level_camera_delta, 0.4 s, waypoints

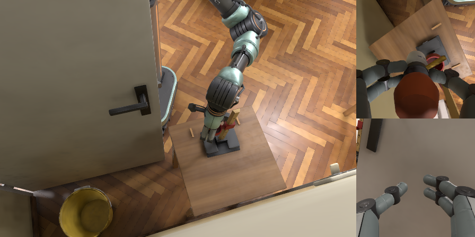R -359 974 531, 56 -2 -83, -75 -43 -50, 24, tips 0 -21 145, 12 20 147, -12 20 146. L 125 860 308, -2 100 -8, 32 8 94, 28, tips 0 25 130, 12 -19 131, -12 -21 131. Base. Camera 1141, 2 93 37, 100 -2 0

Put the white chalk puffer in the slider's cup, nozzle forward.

R500500500500500500501t500500500i500501500m500500500 L532505529509510494485t500494498i500504499m500506498 B500500500
